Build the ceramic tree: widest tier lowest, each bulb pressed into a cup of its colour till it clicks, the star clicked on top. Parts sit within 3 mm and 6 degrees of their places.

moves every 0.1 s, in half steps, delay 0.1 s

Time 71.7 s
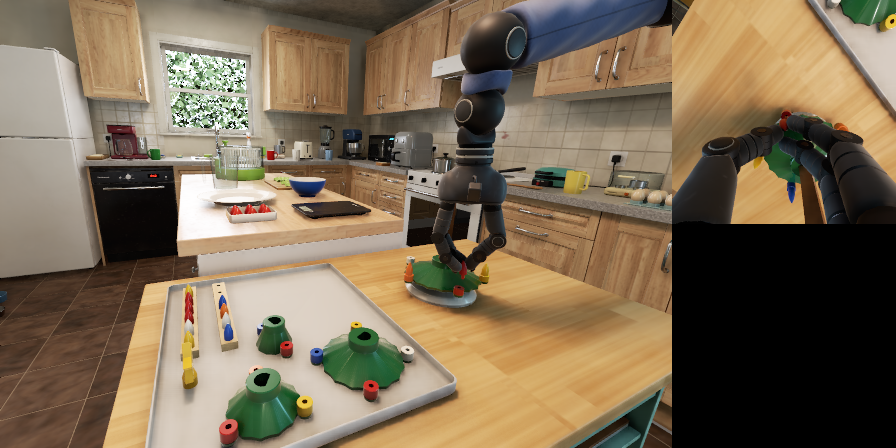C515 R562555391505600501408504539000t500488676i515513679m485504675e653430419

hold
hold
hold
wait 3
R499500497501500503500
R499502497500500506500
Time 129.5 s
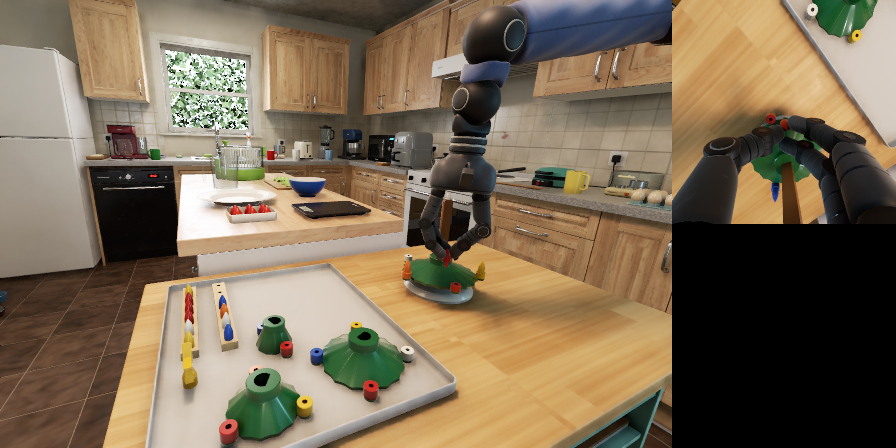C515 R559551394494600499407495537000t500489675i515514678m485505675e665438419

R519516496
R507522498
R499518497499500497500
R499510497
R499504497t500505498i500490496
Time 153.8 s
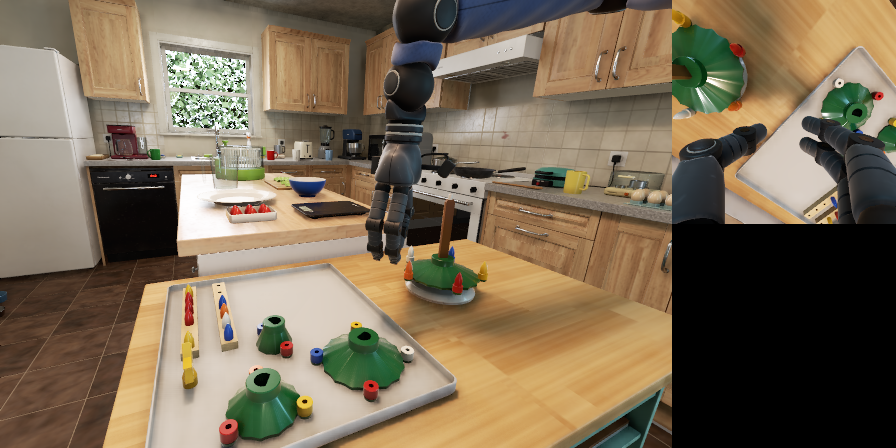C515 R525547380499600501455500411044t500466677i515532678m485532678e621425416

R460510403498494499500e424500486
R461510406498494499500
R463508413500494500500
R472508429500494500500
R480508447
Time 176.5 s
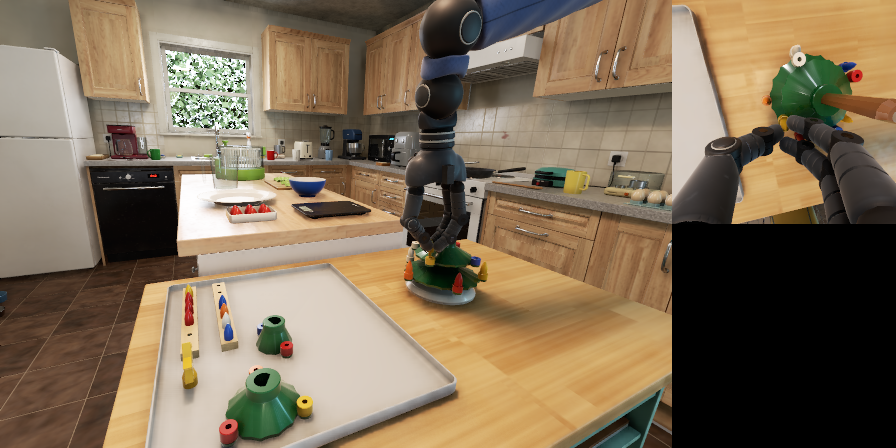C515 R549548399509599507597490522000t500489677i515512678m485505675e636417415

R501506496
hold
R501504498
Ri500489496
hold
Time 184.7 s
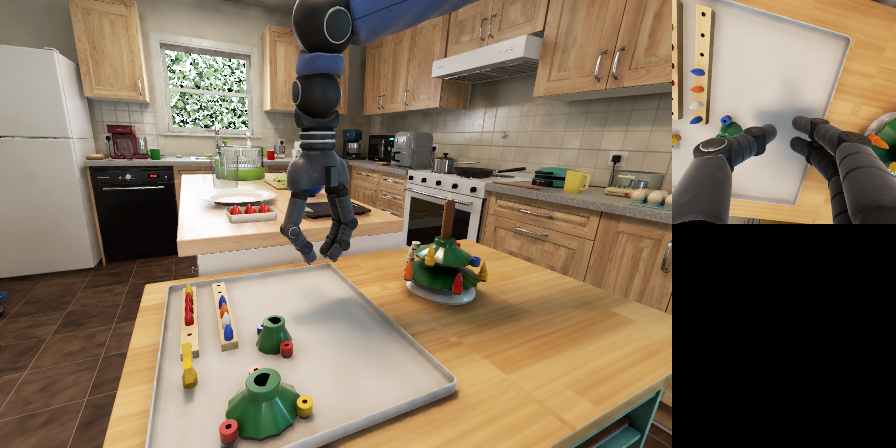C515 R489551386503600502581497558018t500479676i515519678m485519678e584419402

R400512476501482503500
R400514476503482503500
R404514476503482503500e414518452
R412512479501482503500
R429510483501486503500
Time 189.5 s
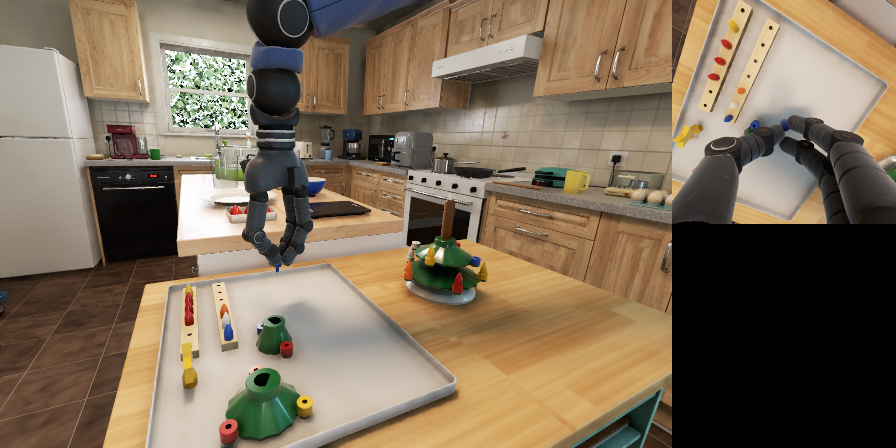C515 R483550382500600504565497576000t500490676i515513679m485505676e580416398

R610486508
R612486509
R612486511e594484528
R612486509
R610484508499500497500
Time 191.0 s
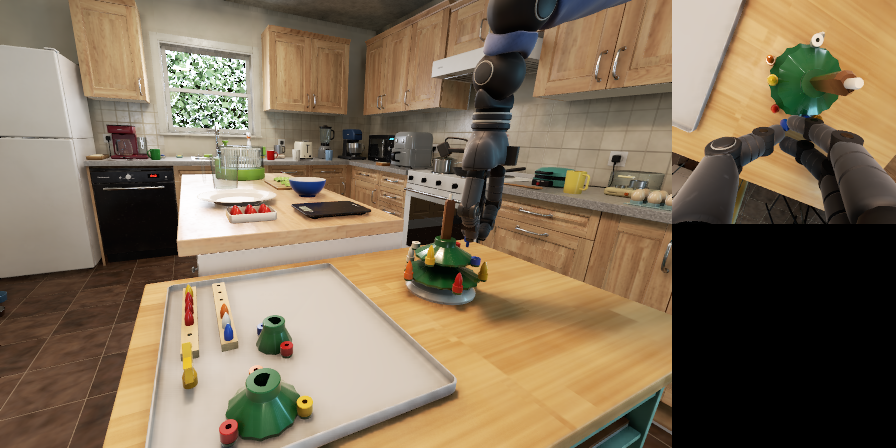C515 R570540396500600503565498576000t500490676i515513679m485505676e668413410

R534506528e539522500
R516514515e517526507
R505520504e502534511
R499520497e501534513
R500512496e503530510
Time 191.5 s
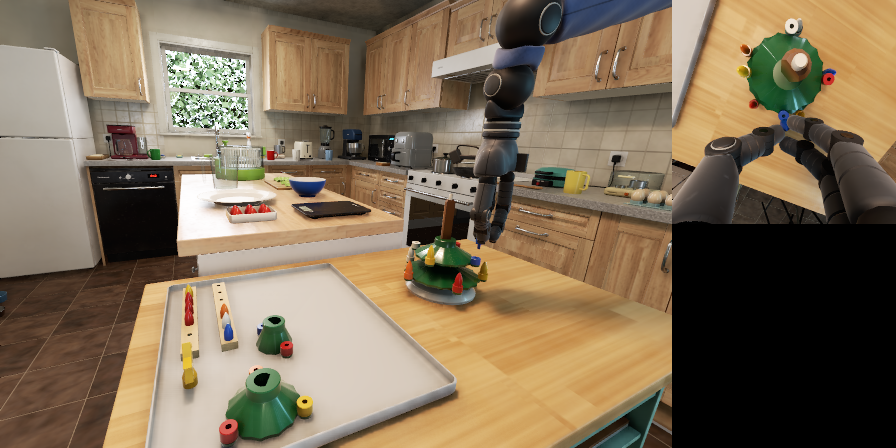C515 R574545400501600503565497576000t500490676i515513679m485505676e673420412

R501504496e504520506
hold
hold
hold
hold
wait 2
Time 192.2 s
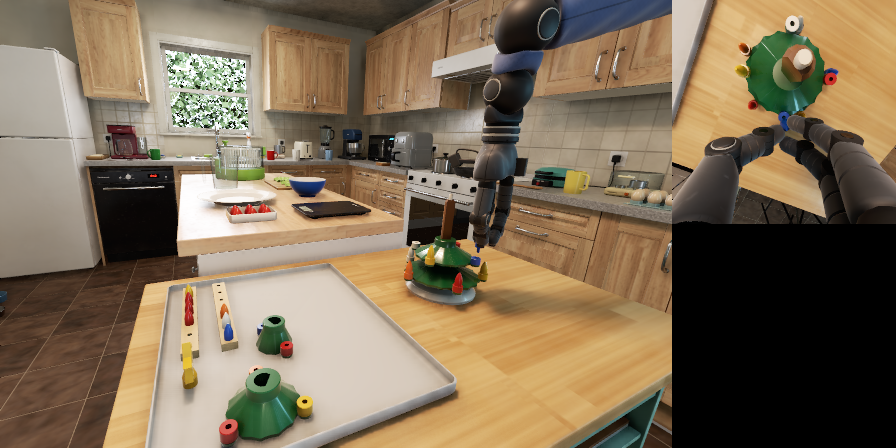C515 R574545400501600503566497575000t500490676i515513679m485505676e673422413

R500500496503500499500
R500502496
R497506497507500498500
R495508496510500497500
R495506496510500497500
R497502497t500506498
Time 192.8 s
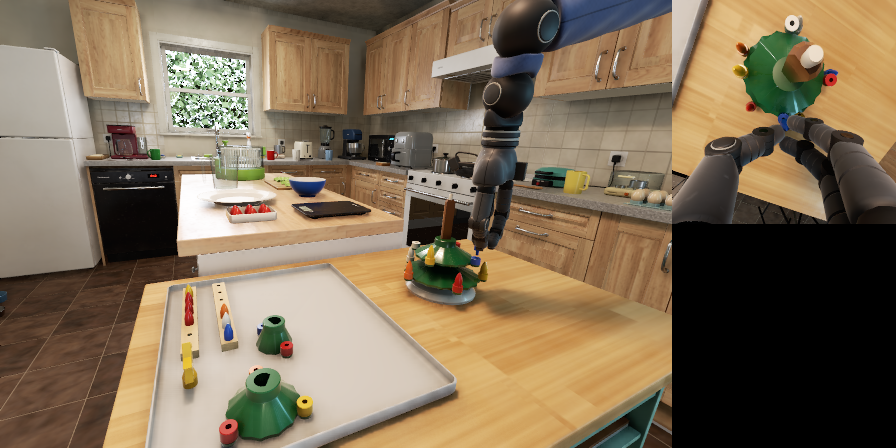C515 R574548400503600508565492575000t500490676i515513679m485505676e668420413

R500500496
hold
R501500496t500506498
R501504496t500503499i500491497m500502501
R501504496t500502499i500492497m500503501
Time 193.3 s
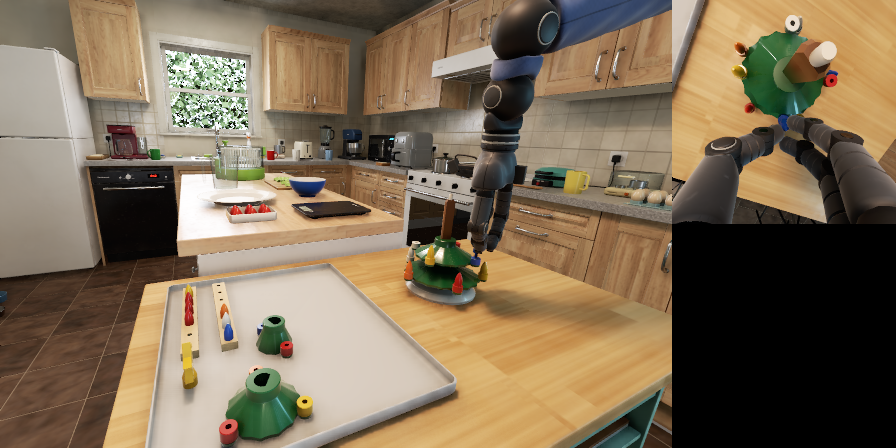C515 R574549400503599509565491575000t500489677i515513678m485505676e667421414

R501504498
Rt500504498m500501500
Rt500506498i500492497m500499500
Ri500491497
Rt500507497i500490496m500498499
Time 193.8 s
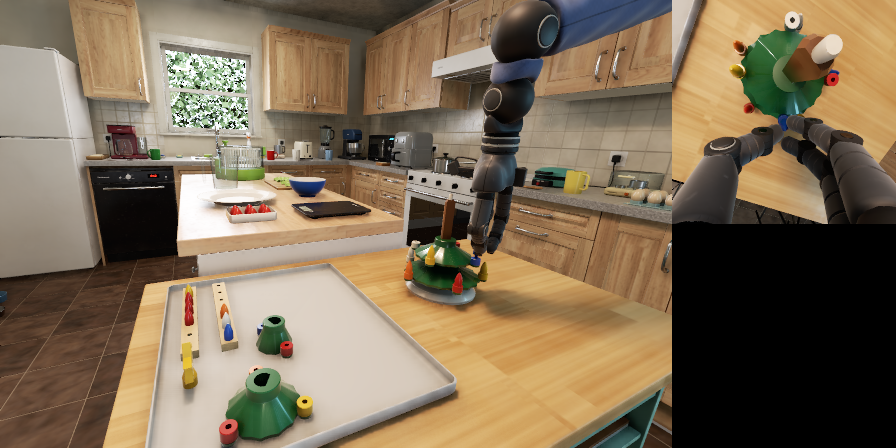C515 R574549400503599510565491575000t500488676i515512678m485507676e667421414

Rt500508497i500489496m500497499
hold
hold
R499502497t500513494i500484493m500495497
R497506497t500519490i500480490m500490495
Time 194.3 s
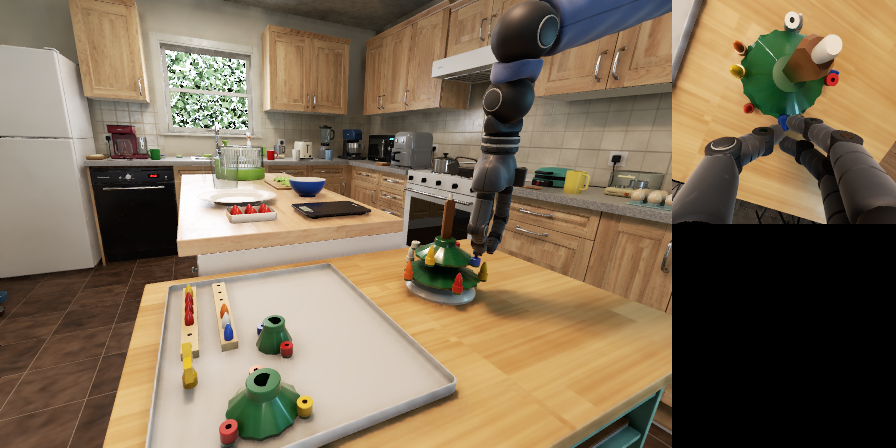C515 R574549400503599510565491575000t500489676i515512678m485504676e667421414

R500512496i500479490
R501516496
R501520496
R501524496t500517492
R501528496t500519491i500480493
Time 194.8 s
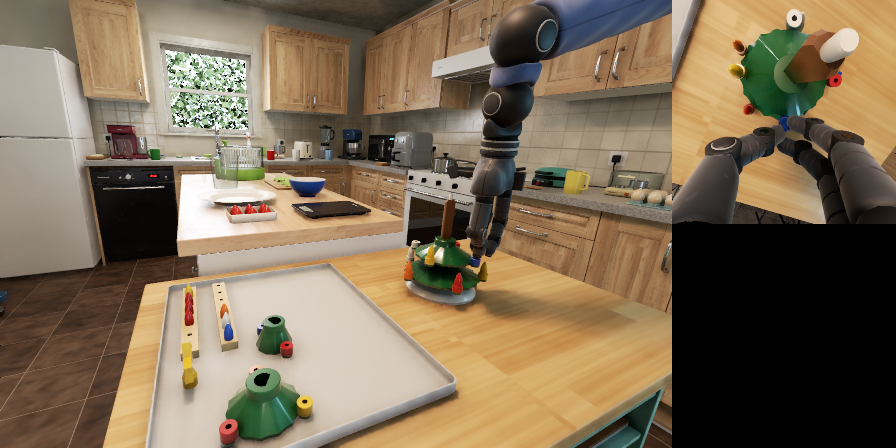C515 R574551400503599510565490575000t500491675i515513678m485501674e666423414

R503530497
hold
Rt500514494i500484495m500495498
R503516499t500505498i500494498m500498499
R503508499t500499500i500501500m500501500
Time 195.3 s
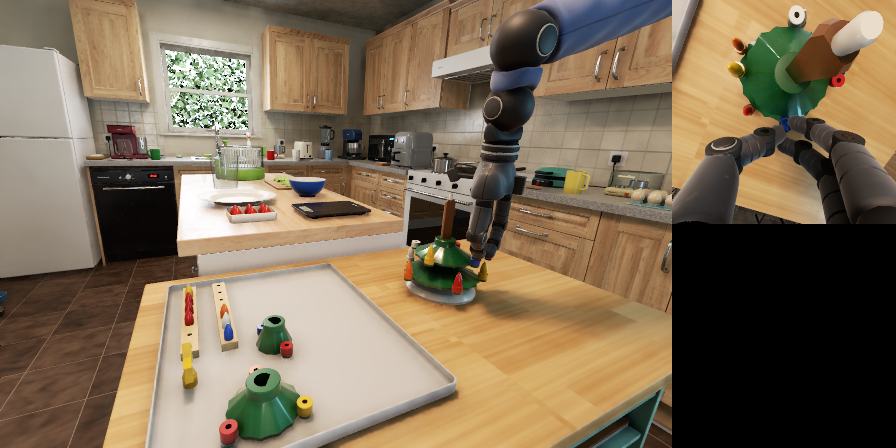C515 R574552400503599511565490575000t500492675i515514678m485502674e666423415

R502500501t500498500i500502500m500502500e503500499
R502494501t500497500i500503500m500503500
Rt500496500i500503500m500504500
Rt500491501i500506500m500512502
Rt500490501m500512503
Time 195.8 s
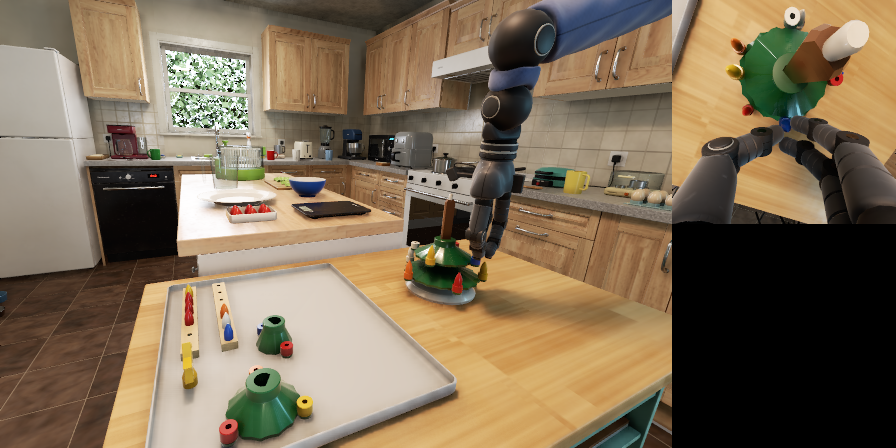C515 R574552400503599510565491575002t500487675i515518678m485506674e666423414

Rt500493501i500502500m500511503
Rt500498501i500498500
Rt500500501m500504501
hold
hold
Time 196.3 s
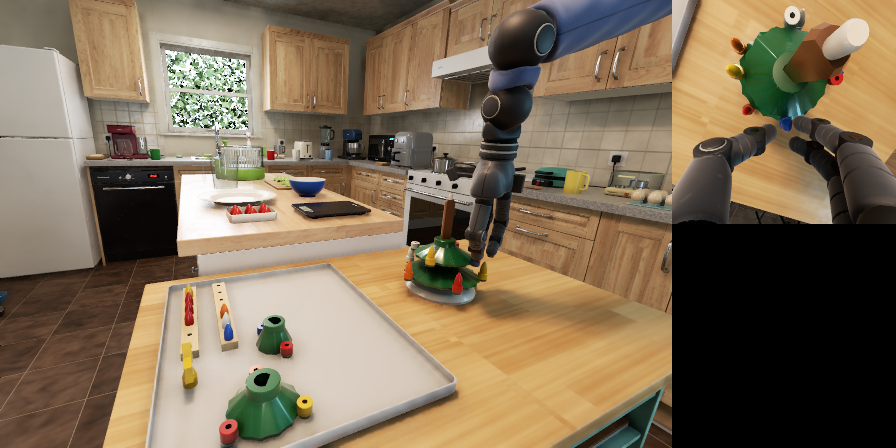C515 R574552400503599509565491575017t500479677i515519678m485519678e666422414

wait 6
R501486496
R500472496
R490454492500504500500
R477448482500508500500
R449466465500516500500e443468497
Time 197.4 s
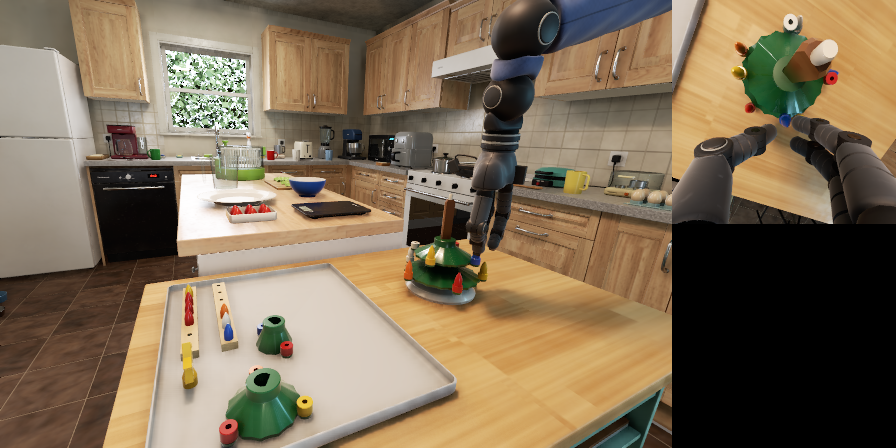C515 R573545399503600509567491574017t500479677i515519678m485519678e666418413

R423492451500524500500e400472502
R406508449500528500500e382486506
R400512453497530501500e385498505
R401510462497530501500
R401508468499530502500
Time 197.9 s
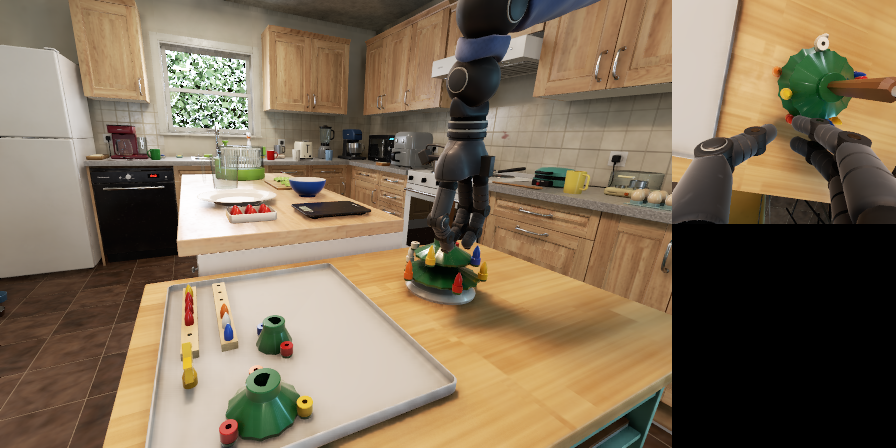C515 R550545388506600507582491556017t500479677i515519678m485519678e635413413

R398508471499530502500
R395508472499530504500e401512490
R395510477499530504500
R397508477500530504500
R395510478501530503500
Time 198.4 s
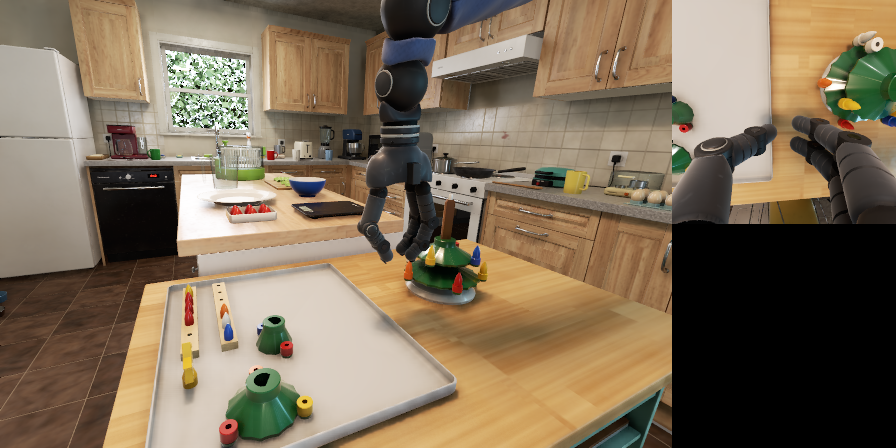C515 R522548381507600505595492530017t500479677i515519678m485519678e606416409

R395510477499530502500
R395510477500530504500e412524477
R397508477500530504500e416522474
R397506477501530503500
R395510478501530503500
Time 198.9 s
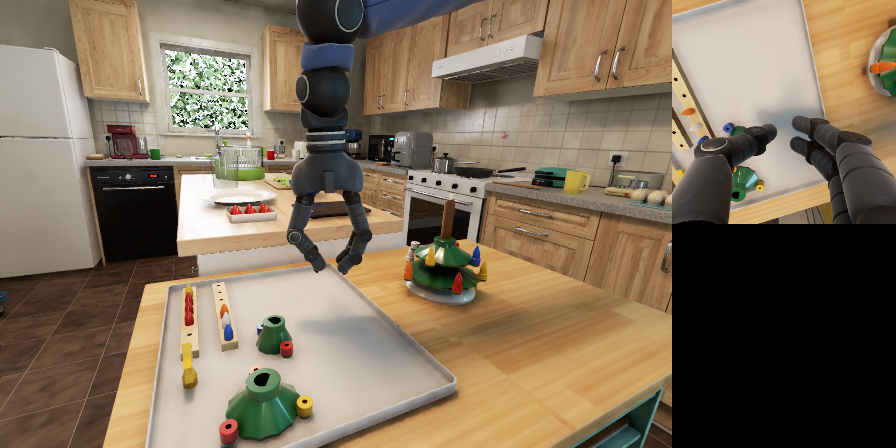C515 R494551375506600502600494502017t500479677i515519678m485519678e581422402

R395510478500530504500
R395510477500530504500
R397510477501530503500
R397510477501530503500e419534454
R399508478502528505500e421532450
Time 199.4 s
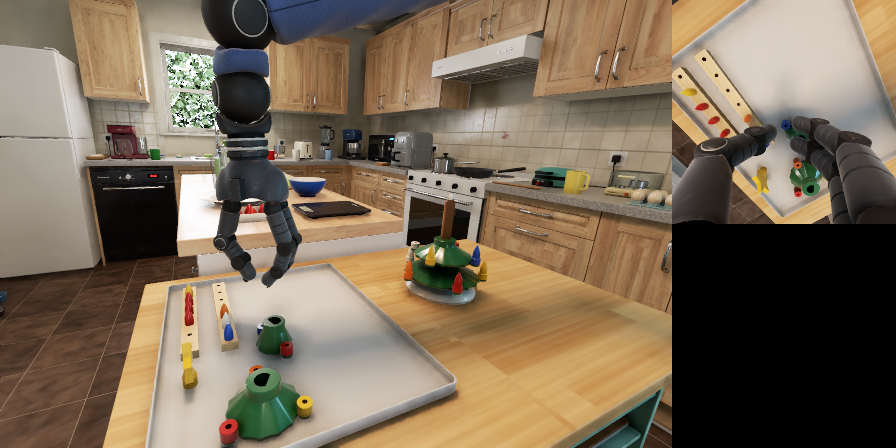C515 R465554370506600500596494474017t500479677i515519678m485519678e558431391

R405508478503526503500e427536450
R423508483501522503500e438530455
R441510486501518503500e452528464
R459510490503512503500
R471514493501508503500
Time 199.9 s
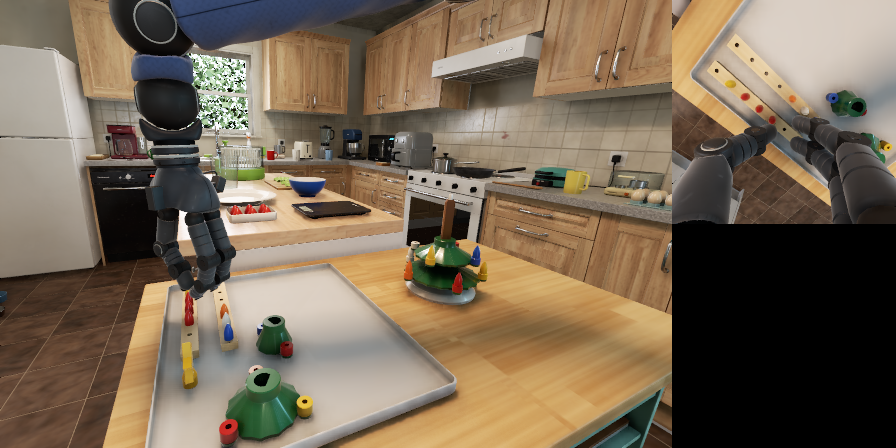C515 R444557365504600499589496454017t500479677i515519678m485519678e543438380

R483520493
R494522498502502501500
R499516497
R501510496
R501504496
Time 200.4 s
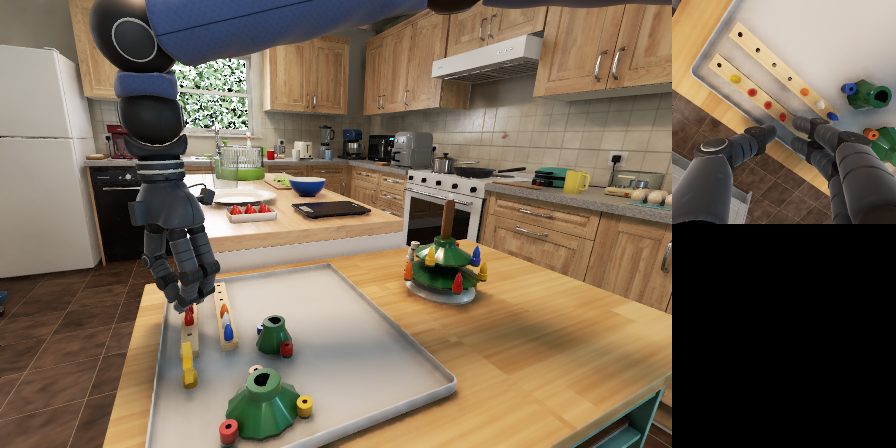C515 R441563365504600500587497451017t500479677i515519678m485519678e541442378

hold
hold
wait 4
R498506499
R498514499
R498522499
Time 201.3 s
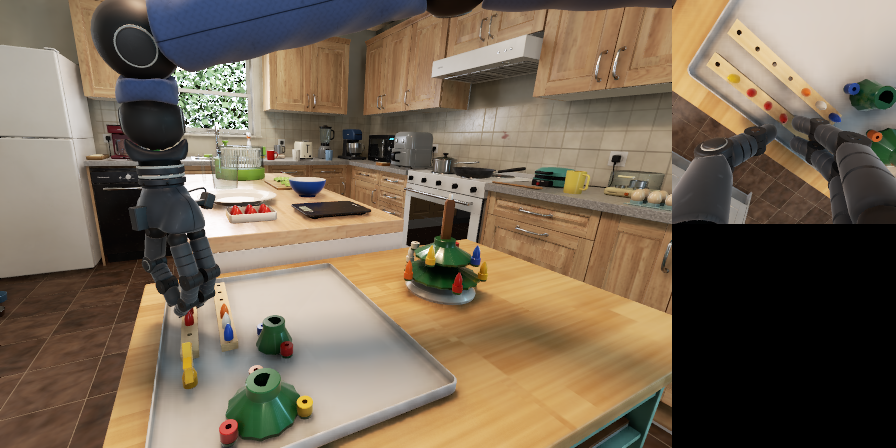C515 R441565365504600500587497451017t500479677i515519678m485519678e540443378

R500526500t500505500i500497500m500497500
R501522498i500496500m500496500
R501516498t500505500i500496500m500496500
R499508497t500505500i500496500m500496500
Rt500505500i500496500m500496500
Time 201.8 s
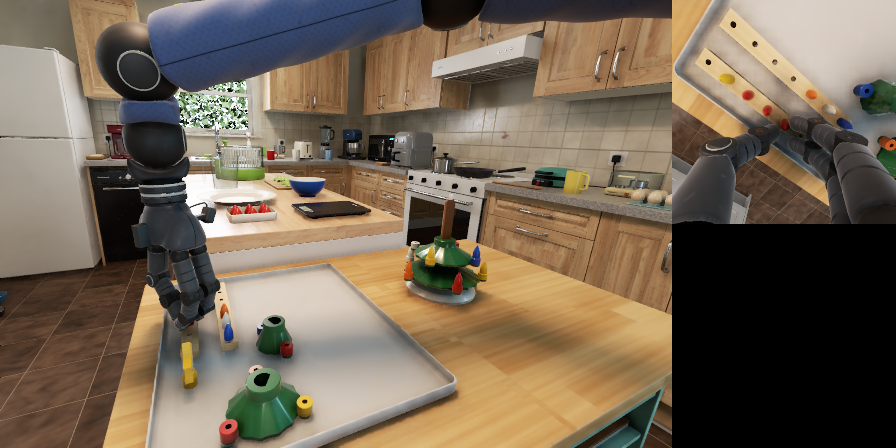C515 R440570366504600500587497451007t500485677i515515678m485515678e540447379

Rt500505500i500496500m500496500
R501498496t500501500i500501500m500495500
Rm500495500
Rt500499499m500495500
Rt500504498i500496499m500500499
